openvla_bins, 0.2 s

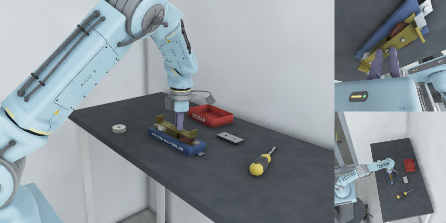R 38 43 921, -1 94 34, 17 33 -93, 17. Base. Camera 412, 1 -94 -33

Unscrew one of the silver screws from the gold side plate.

127 128 127 127 145 134 88 128 128 128
